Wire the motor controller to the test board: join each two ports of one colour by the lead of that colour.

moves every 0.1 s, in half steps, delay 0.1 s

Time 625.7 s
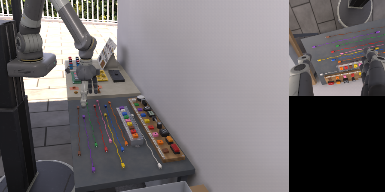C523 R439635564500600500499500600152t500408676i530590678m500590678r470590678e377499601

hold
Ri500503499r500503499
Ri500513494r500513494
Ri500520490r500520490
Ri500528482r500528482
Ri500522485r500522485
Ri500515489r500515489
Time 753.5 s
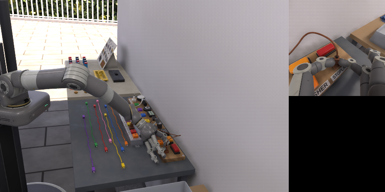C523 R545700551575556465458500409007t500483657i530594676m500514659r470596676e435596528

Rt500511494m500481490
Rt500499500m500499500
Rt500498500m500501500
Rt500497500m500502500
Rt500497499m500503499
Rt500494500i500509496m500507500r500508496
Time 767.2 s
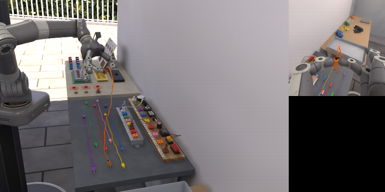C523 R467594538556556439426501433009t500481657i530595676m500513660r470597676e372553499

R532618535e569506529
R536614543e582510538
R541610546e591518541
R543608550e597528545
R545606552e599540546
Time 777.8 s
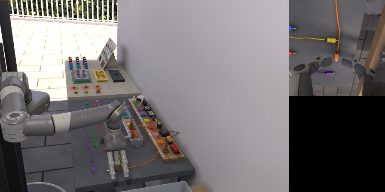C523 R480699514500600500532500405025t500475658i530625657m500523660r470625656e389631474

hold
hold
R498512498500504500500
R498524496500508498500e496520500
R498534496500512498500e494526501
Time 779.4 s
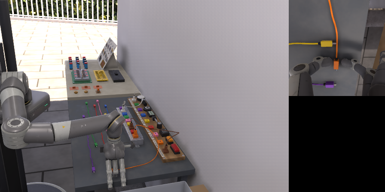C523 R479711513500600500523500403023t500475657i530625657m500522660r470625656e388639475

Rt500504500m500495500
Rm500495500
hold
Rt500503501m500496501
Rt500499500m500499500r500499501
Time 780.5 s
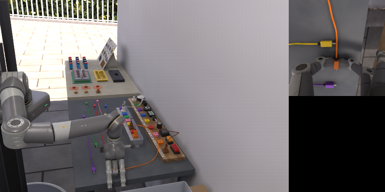C523 R479711513500600500522500403010t500481657i530617663m500514659r470618663e388639475

R500500502t500504499i500492505r500492505
R500492502i500492505m500493497r500492505
R500486502i500492505r500492505
R500482500t500505498i500492505r500492505
R500474500i500492504r500493504
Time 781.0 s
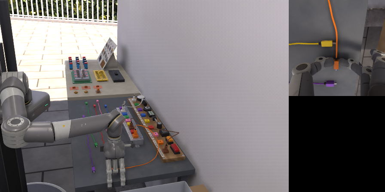C523 R480710513500600500522500403009t500481657i530605671m500514659r470605671e388638475

R500464500e502480498
R500464500
R500470498i500497501r500498501
R500480500
hold
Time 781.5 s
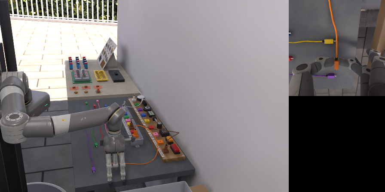C523 R480701513501600500522500403009t500482657i530597675m500514660r470599675e388632474

hold
R500500498
hold
hold
R500482500
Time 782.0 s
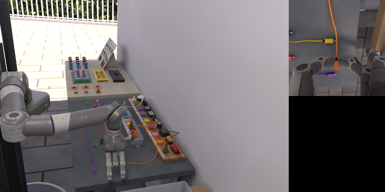C523 R479700513500600500522500403009t500482657i530595676m500514660r470598675e388631474

R502458500e504474500
R506432501500502500500e508454501
R512412501500504500500
R518394502502508496500e509432505
R525382506503512490500e503434506
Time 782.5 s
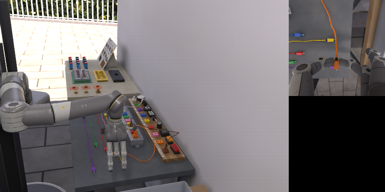C523 R482683513501600500520500402009t500482657i530595676m500514660r470598676e390621474

R529380505502514484500e494434505
R533380505504516480500e492442505
R537380504504518478500e490448505
R541382504504518476500e495452509
R545384508501518474500e499454512
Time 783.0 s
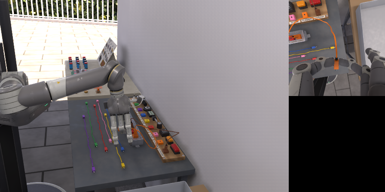C523 R491649514519598502505501400009t500482657i530595676m500514660r470598676e389603476

R551388511501518474500e506456516
R562394516499516474500e518458522
R572404521497516474500e529462529
R584424534497518472500e544472536
R595444545497518472500e557482543
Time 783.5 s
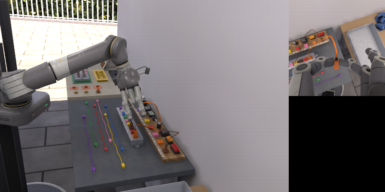C523 R509620519542590496488501401009t500482657i530595676m500514660r470598676e393590482

R606470552495518472500e565494548
R612494553495518472500e569506551
R606524554495518472500e567520548
R594552555493520471500e558530540
R564582560491518471500e543536526
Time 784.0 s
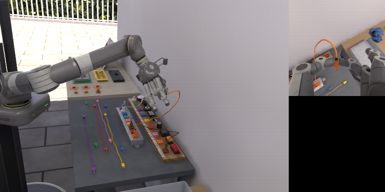C523 R538617533561578484471503404009t500482657i530595676m500514660r470598676e411589496

R533604567491516473500e532540517
R511616567491514473500e530544515
R503620566489512475500e532550519
R498618564492506481500e534554523
R496616561495502488500e533556525
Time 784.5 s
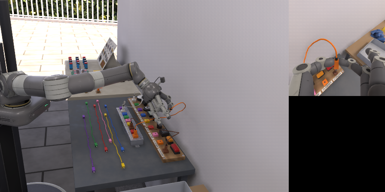C523 R546645550574559468459503409009t500482657i530595676m500514660r470598676e422600503

R494616557e533562529
R494614557500500498500e531558533
R495610551e525558530
R496602541e521558528
R497584528e517548524
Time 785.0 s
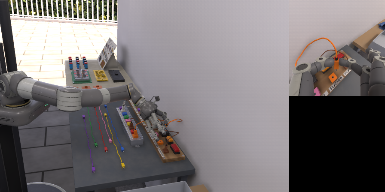C523 R544677566576556467458504409009t500482657i530595676m500514660r470598676e431616512

R500566516
R500548504
R502532500
R500516500
R498504502
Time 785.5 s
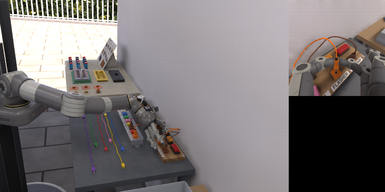C523 R545692568576556467458504409009t500482657i530595676m500514660r470598676e434626516

hold
hold
R500498498
R500500498t500503499r500499500
R500508500
R498518500t500502500m500494497r500499500
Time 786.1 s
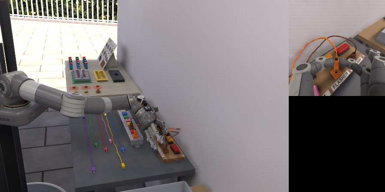C523 R544692568576556467458504409009t500481657i530595676m500514660r470597676e434626516

R496520500i500501500
R496518500i500502499m500495497r500501499e498516498
R496512500i500504499r500503498
R498508500i500504498m500495498r500504498
R494504503500500502500i500504498r500504498
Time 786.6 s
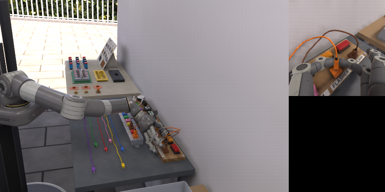C523 R544696569576556467458504409010t500481658i530598675m500514660r470598675e434629516

R490500505i500503498m500496498r500504498
R489500507500500504500i500503498r500503498
R487502507501500506500i500503498r500503498
R485502508499500506500
R487502507499500506500i500502499r500502499
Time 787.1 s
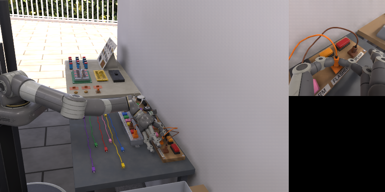C523 R541697570574559467458502409010t500481658i530603672m500514660r470603672e434628516

R489504507
R490504503500500504500
R496504500
R504504498
R504504496
